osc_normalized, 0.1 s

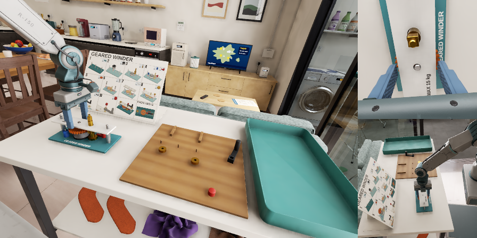R 466 213 75, 0 2 -100, -98 -20 0, 62. Camera 100 -329 406, 82 33 -46, 42 -90 10

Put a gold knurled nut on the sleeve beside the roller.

[-0.002, -0.005, 0.044, -0.013, 0.006, 0.013, -0.12]
